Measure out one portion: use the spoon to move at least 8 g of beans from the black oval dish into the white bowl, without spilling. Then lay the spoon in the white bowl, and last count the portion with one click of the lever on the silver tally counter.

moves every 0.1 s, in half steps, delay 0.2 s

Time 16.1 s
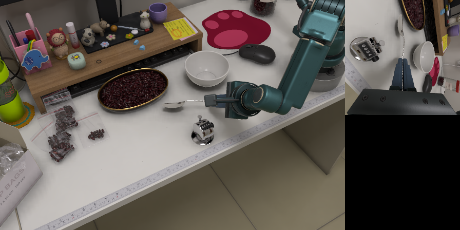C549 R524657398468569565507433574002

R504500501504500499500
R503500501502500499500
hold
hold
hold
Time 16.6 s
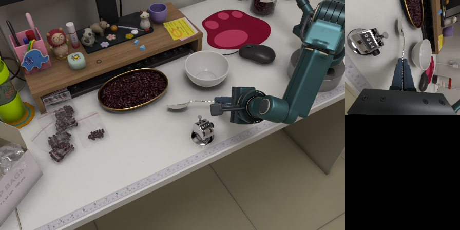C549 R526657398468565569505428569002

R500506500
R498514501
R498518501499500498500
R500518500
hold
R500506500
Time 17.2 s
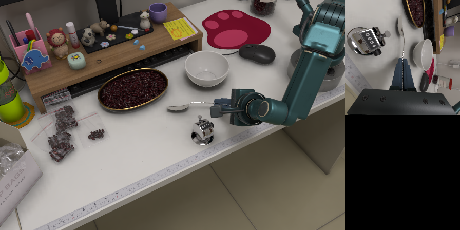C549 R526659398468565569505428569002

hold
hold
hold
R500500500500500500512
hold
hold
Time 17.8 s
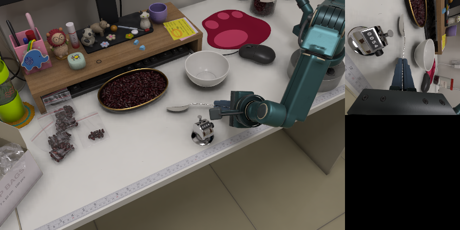C549 R526660398468565569505428569002

hold
R501498497
R503494495
R505486490497500499500
R506478485495498497500
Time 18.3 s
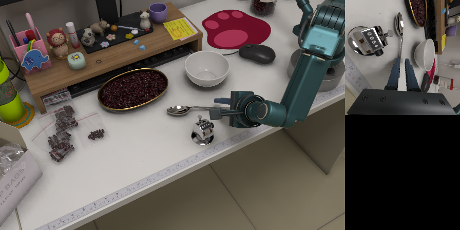C549 R526660398468565569505428569014

R506472485484498497500
R503470491471496495500
R500470500458494493500
R497470505447494492500
R496476508441492492500
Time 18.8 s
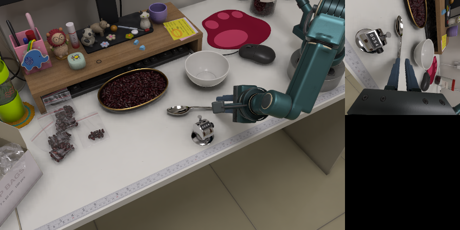C549 R527655396469573560502437578014

R494484508438492491500
R494492508440492491500
R496496506442492490500
R495498504451494493500
R495498504465496497500
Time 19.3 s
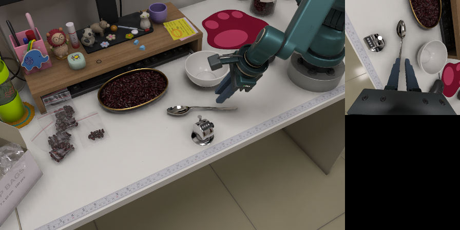C549 R526651398472594519494478597014

R497498503480498498500
R498500501491498499500
R500500500496498499500
R500500500
hold
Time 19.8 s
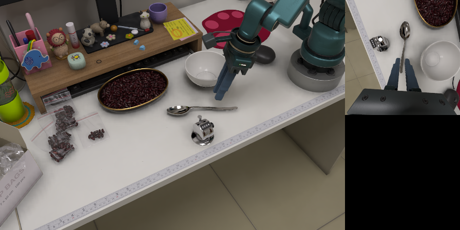C549 R525651398474597498490500600014

hold
R500512500496502499506
R500524500491502499500
R501544502482502497500
R499554503476502497500
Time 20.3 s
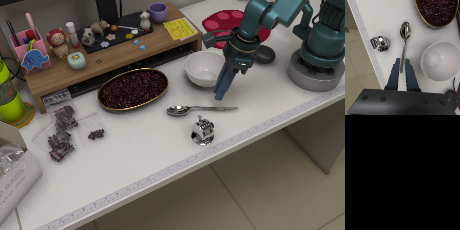C549 R525652398474597496491502600020

R497554505480504498500
R497542503487504500500
R499528503494502500500
R500518500
hold
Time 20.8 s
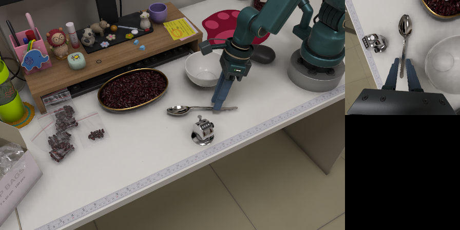C549 R525662399475595484493515599020

hold
hold
R500500500500500500480
hold
hold
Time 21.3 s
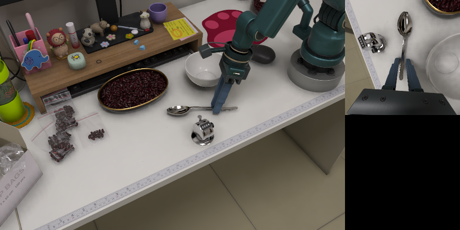C549 R525664399475595483493516598018

hold
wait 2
R501502502506500500509
R501502502513500500500
R503504501517500501500
R502504499520500502509
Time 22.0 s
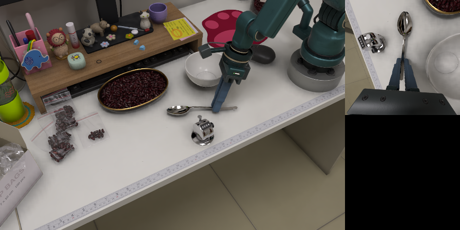C549 R525664399475596485493514599010

R501504497518500503500
R499504498513500502509
R500498500
R500490500
R497478499502500499500
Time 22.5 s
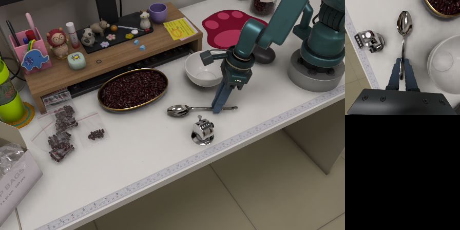C549 R525664399474597497493501600011

R497470499
R497470499
R498478501
R498486501
hold
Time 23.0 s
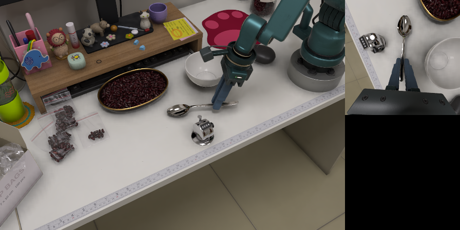C549 R525660399474597498493500600011

hold
hold
R500500500500500500490
hold
hold
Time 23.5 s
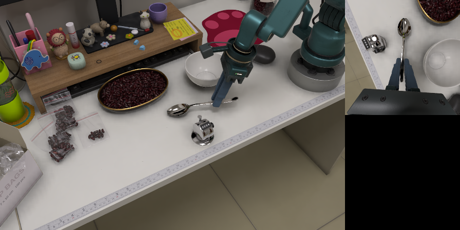C549 R524658399474597498493500600010

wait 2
R497488499498502501500
R492476496494506500500
R477464489485518501500
R461458479477530499500
R444458472466540501500
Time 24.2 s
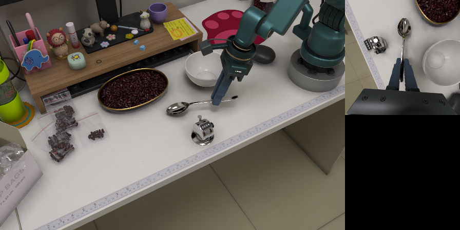C549 R523655398474597496497503600010

R430462468460548501500
R420464468456550502500
R412464470453552503500
R407466474451550506500
R400468479450550508500
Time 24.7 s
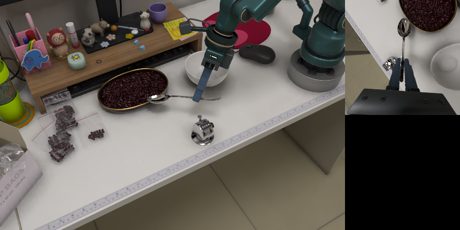C549 R508646392469592477531532590010

R396476484451548510500
R392484492451546510500
R399502500455540511500
R413518504461532511500
R438526504473522509500
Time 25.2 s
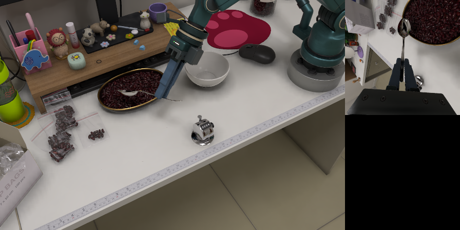C549 R485642389452578459554563555010

R463526502
R483518499495506504500
hold
hold
hold
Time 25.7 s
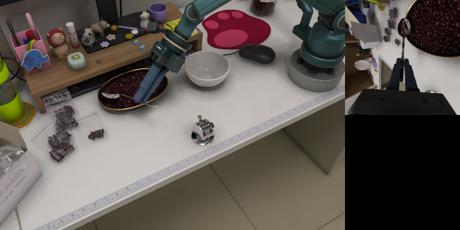C549 R476646389444570455556572541010

hold
R503504501
R503510503
R506520506503500501500
R509528509
R513532515504500501500
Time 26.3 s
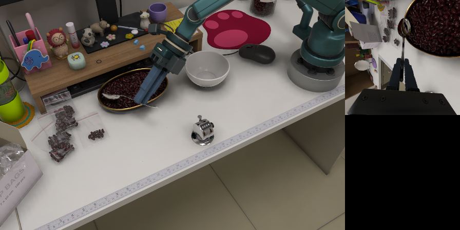C549 R477648390444570456556572541010

R516528518505500503500
R522522520508498499500
R527514523509498497500
R530508526509496495500
R530506528509496495500
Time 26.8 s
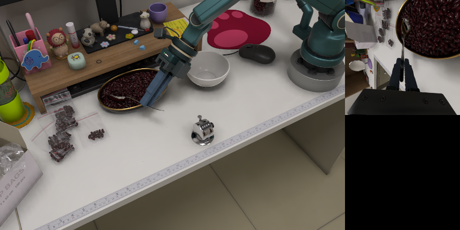C549 R481653393443571459555570545010

R530506528510496492500
R528504527514496491500
R524504521519494487500
R520506516527492485500
R516506511532490483500
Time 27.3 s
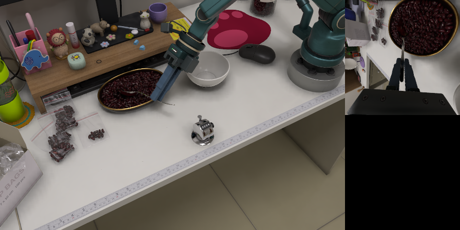C549 R487654399449578463556563554010

R512504511535490480500
R509504509539490478500
R508502510542490480500
R508502510542490480500
R508500510540490482500
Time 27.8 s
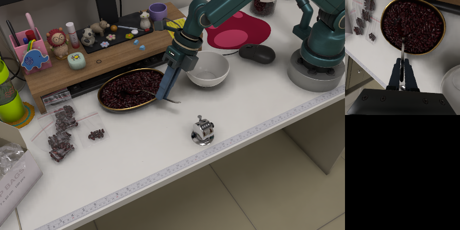C549 R490655401464592483558536573010

R507500508540490482500
R506498506540490487500
R506494506538494494500
R506488506535496503500
R510478505530496509500
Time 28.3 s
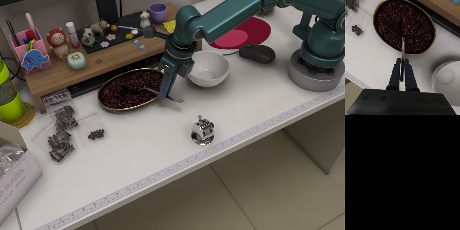C549 R491655403476596511555505583010

R519470506525494511500
R531458511515494508500
R543454515508492504500
R559460520504490499500
R574472526501488497500
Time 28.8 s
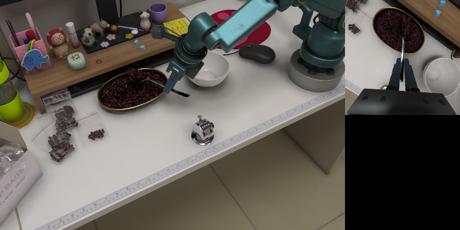C549 R496648405469592525552494585010

R589484532501486496500
R596494533503486495500
R599498537504484494500
R599500537504484494500
R601500536503484495500
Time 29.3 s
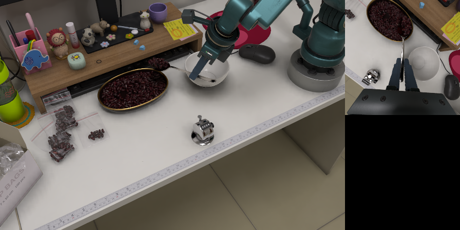C549 R515643411468592523542492590010

R598500535503484495500
R596500535503484495500
R587500534503486495500
R570502527503490495500
R549502520503494497500
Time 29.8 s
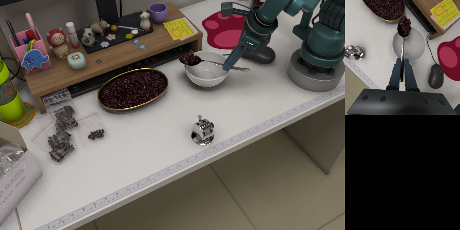C549 R536643418468592520530490595010

R527500510
R512500504502498499500
R503500501
hold
hold
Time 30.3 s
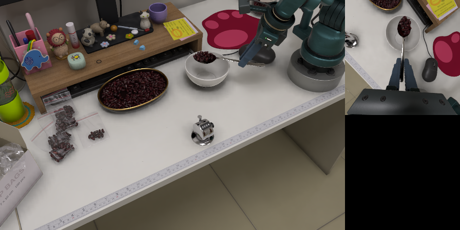C549 R543643421468593521527488596010

hold
hold
hold
R501498502505498496500
R502498506515494493500
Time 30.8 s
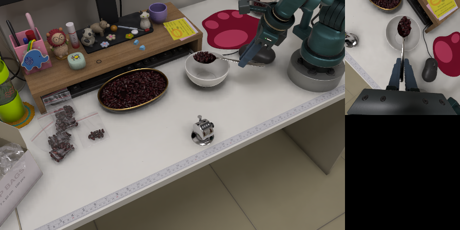C549 R543643421468593521527488596010

R504498511527488487500
R503496516540482480500
R504496518549478477500
R502494518555476475500
R502492518555476475500
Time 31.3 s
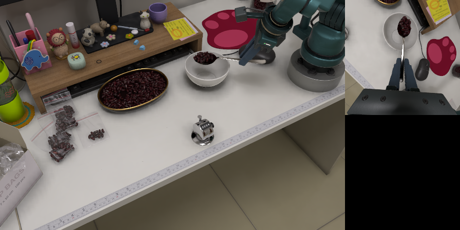C549 R543643423476589538515465592010

R499490517554476473500
R499490517556476473500
R499490515556476473500
R497488511556476473500
R497488509554476473500
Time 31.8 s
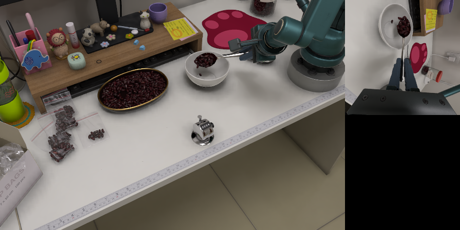C549 R543641427483570570488428569010

R496490508553478476500
R494490506549478477500
R495492504540482480500
R496494501525488487500
R497494499507498496500
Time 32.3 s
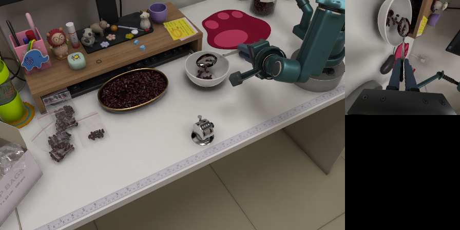C549 R542638429480542589463413533010

R494492496492508503500
R491488491474518511500
R485484488461526517500
R482482483452530520500
R476482479448534522500
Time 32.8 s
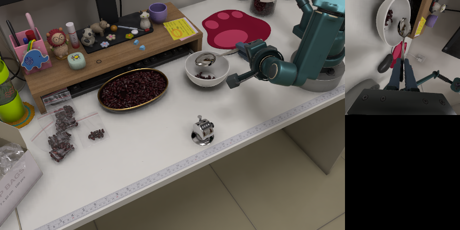C549 R541636427485549586468415542010

R466488473446534522500
R453496467447536524500
R439508463447536524500
R429516458447536524500
R424518456444534523500
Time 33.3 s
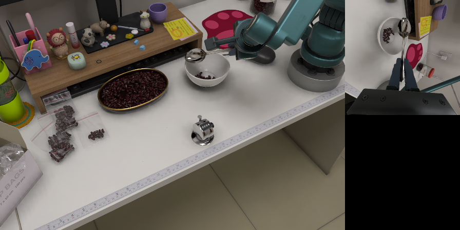C549 R532635421495578562498438578010

R421518453445534525500
R419516453445534525500
R417514454447536524500
R415512454444536523500
R415512454444536523500
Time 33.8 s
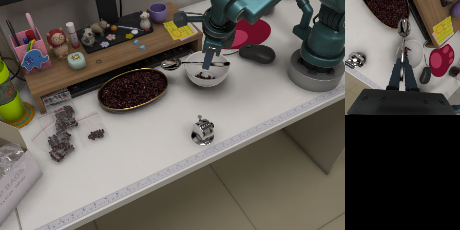C549 R515639411491596527530477593010

R420512455445534525500
R425510458447534524500
R432510461447536524500
R438512466444536523500
R446514470444536523500
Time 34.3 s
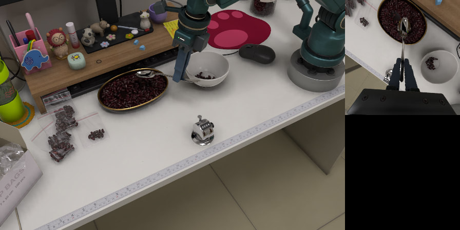C549 R497641402476596490555522581010

R449512473446536522500
R449510475448534522500
R453508480452532520500
R464506487461526517500
R476504491475518513500
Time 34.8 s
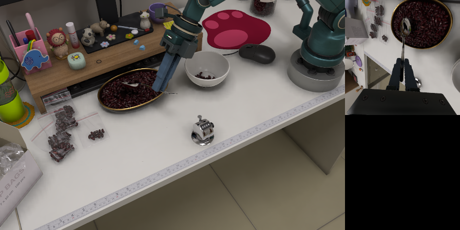C549 R486644396454580462565560547010

R485502494485510507500
hold
hold
hold
hold
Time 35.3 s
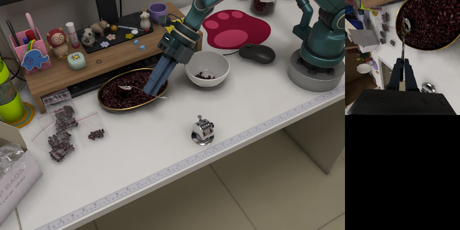C549 R482645395446572457565569534010

R503504501
R503510503
R506520504501500502500
R509528508
R514530510
R517528513504498499500
R520520516508498497500
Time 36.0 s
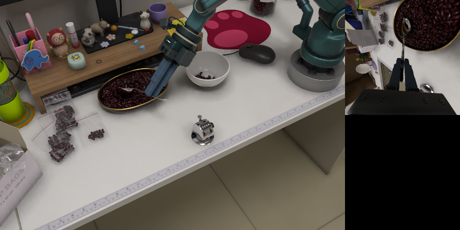C549 R483649395445572457564569534010

R523514520509498495500
R528508520510498492500
R528506522512498492500
R527506518517496488500
R522506516522494484500
